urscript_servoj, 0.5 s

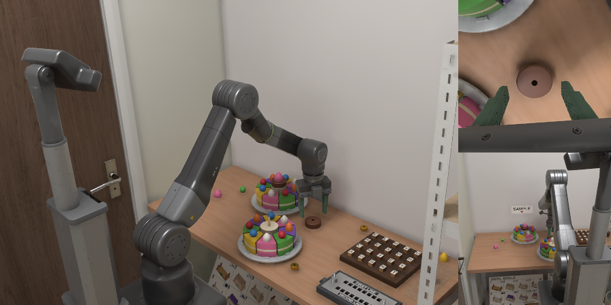R joints -3 51 73 0 56 -57, 640 -30 53, 0 0 -100, 87 -50 0, 70. Torso joints 493. Base. Camera -555 -1050 999, 58 70 -41, 75 -66 -7
servoj([-0.0605, 0.8981, 1.2657, 0.0012, 0.9776, -0.9916])
rq_move(93)
set_torso([0.493])
set_base([0.000, 0.000, 0.0000])

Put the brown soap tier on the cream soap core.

servoj([-0.0602, 0.9547, 1.2792, 0.0015, 0.9074, -0.9920])
